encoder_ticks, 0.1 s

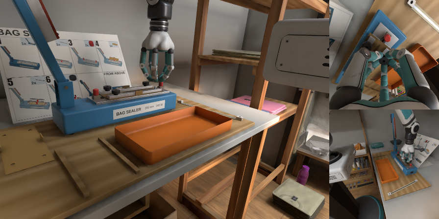R joints -8 35 104 0 41 -160, 582 76 135, -1 0 -100, -98 21 1, 19, tips 0 -18 145, 17 -6 145, 10 14 145, -10 14 145, -17 -6 145. Torso joints 785. Base. Camera 33 494 264, 72 -61 -33, -63 -78 6
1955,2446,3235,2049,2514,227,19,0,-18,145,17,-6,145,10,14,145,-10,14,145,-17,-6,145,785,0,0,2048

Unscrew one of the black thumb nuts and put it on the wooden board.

1982,2450,3207,2051,2539,437,3,0,-10,141,8,-6,141,6,9,143,-5,9,142,-6,-5,140,785,0,0,2048
